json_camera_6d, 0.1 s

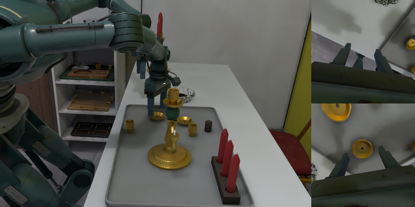R 5 21 1100, -4 91 41, -52 33 -79, 74. L -62 -128 1238, -3 91 42, 25 41 -88, 60. Base. Camera 519, 4 -91 -41
{"right": {"position": [0.005, 0.021, 1.100], "rotation": [0.852, 0.242, -0.464, -0.522, 0.331, -0.786], "gripper": 0.074}, "left": {"position": [-0.062, -0.128, 1.238], "rotation": [0.968, -0.073, 0.239, 0.248, 0.412, -0.877], "gripper": 0.060}, "base": [0.000, 0.000, 0.000]}

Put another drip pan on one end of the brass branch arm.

{"right": {"position": [0.006, 0.022, 1.101], "rotation": [0.859, 0.239, -0.453, -0.511, 0.344, -0.788], "gripper": 0.074}, "left": {"position": [-0.062, -0.128, 1.238], "rotation": [0.968, -0.073, 0.239, 0.248, 0.412, -0.877], "gripper": 0.060}, "base": [0.000, 0.000, 0.000]}
